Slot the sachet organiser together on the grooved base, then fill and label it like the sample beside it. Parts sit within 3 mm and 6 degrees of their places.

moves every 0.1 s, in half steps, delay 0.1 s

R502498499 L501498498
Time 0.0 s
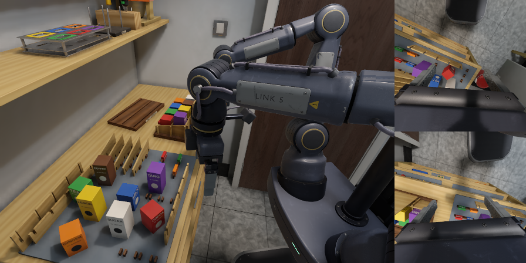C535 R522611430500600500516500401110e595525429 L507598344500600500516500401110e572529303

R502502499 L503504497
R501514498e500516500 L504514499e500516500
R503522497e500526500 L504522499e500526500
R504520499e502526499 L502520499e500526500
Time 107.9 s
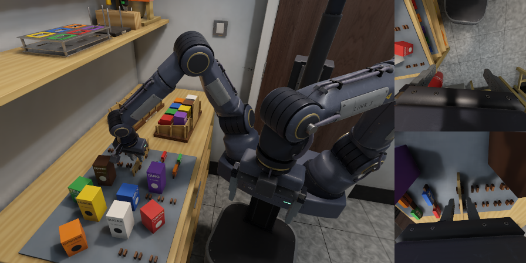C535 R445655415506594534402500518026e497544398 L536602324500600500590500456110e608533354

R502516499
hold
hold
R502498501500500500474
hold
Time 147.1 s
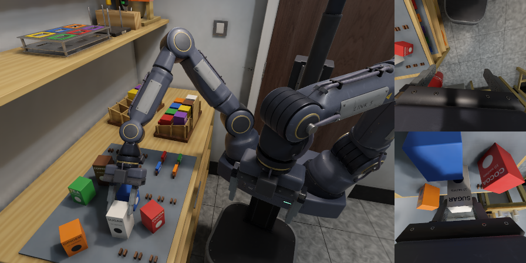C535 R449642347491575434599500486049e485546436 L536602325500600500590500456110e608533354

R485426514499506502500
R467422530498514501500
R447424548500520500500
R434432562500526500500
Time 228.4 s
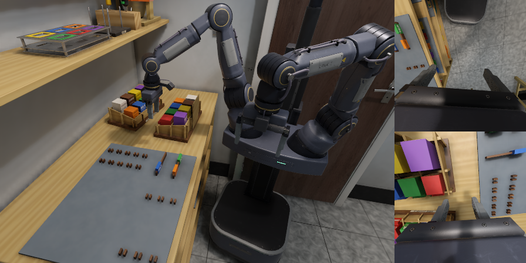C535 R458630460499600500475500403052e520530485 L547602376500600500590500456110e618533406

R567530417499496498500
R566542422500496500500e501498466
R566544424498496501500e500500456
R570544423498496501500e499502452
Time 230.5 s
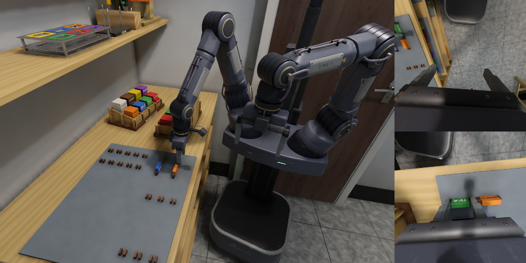C535 R488658425499600500481500402047e518534458 L547602376500600500590500456110e618533407

hold
hold
R502498499
hold
R502498499500500500495
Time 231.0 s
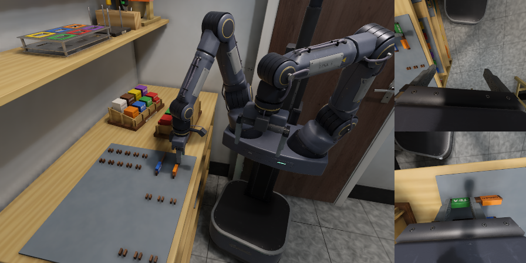C535 R488658425499600500482500402042e518534458 L547602376500600500590500456110e618533407

R502498501
R502498501500500500495
R502498501500500500504
hold
R502496501
R502480501
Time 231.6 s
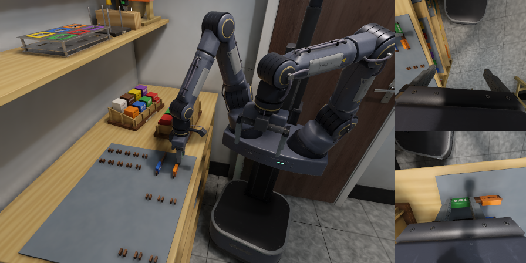C535 R488658425499600500482500402041e518534458 L547602376500600500590500456110e618533407

R501460502
R489446505
R475444513500502500500
R449448524
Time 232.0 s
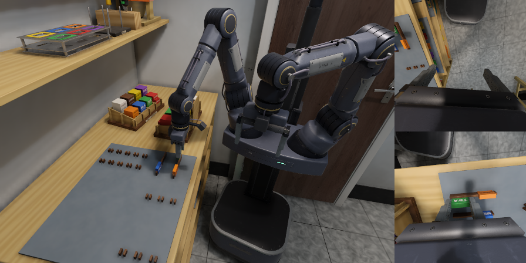C535 R485649426499600500481499402041e521531465 L547602376500600500590500456110e618533407

R427454537500504500500
R416458548500504500500
R416458556500504500500
R418458564501504502500
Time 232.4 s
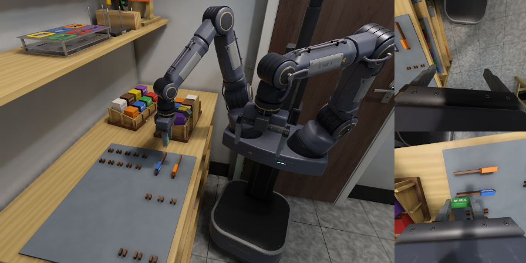C535 R469640435500600499479499402041e518531472 L547602376500600500590500456110e618533406

R425458568501506502500
R432458577
R438456583500504500500
R448458589500504500500
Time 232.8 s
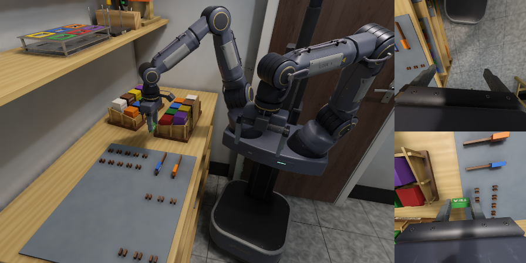C535 R454631451500600499476499403041e516532476 L547602376500600500590500456110e618533406

R455460593500506500500
R462472597
R468488602501504502500
R475506604502506501500
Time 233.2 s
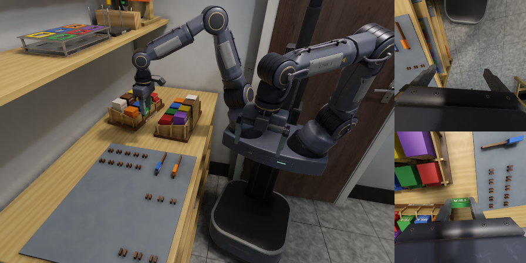C535 R445626471500600499473499404041e515532480 L547602376500600500590500456110e618533406

R482516607
R488520609500504500500
R493520610500504500500
R495516611501506502500
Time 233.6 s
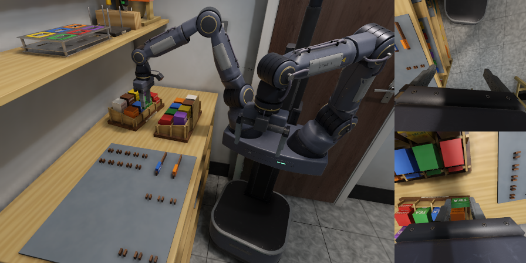C535 R441630493500600499469499405041e510535481 L547602376500600500590500456110e618533406

R497514609501506502500
R500510612
R502508605500504500500
R505508592
